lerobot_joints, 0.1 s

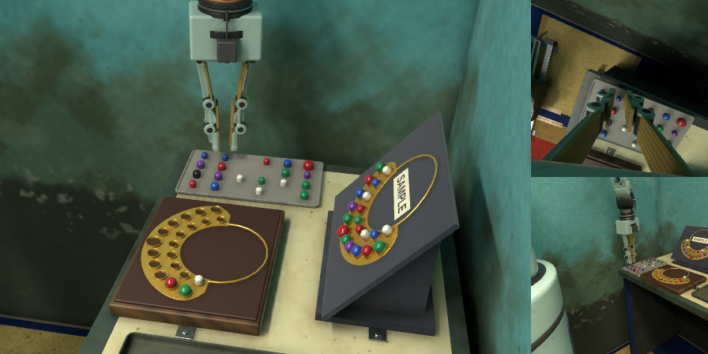R joints -38 62 87 -1 32 -66, 722 530 49, 0 -2 -100, 97 26 -1, 19. Torso joints 228. Camera 934 -467 639, -11 83 -55, 99 15 3
{"j1.pos": -37.7, "j2.pos": 62.3, "j3.pos": 86.9, "j4.pos": -1.2, "j5.pos": 31.5, "j6.pos": -66.2, "grip.pos": 11, "t1.pos": 228.3}

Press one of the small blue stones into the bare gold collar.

{"j1.pos": -37.5, "j2.pos": 62.1, "j3.pos": 87.7, "j4.pos": -0.4, "j5.pos": 30.2, "j6.pos": -67.2, "grip.pos": 11, "t1.pos": 228.5}
